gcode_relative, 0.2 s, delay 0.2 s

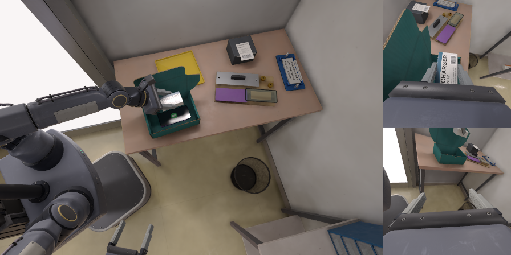R 253 -359 134, 70 56 -45, 71 -59 39, 110. L 618 -62 198, 70 -21 -68, -29 -96 0, 50. Base. Camera 480 -382 891, 19 25 -95, 80 -60 0

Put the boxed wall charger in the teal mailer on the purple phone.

T2 G91 G1 X-0.1 Y1.0 Z-18.1 A0.0 B0.0 C0.0 S45.7
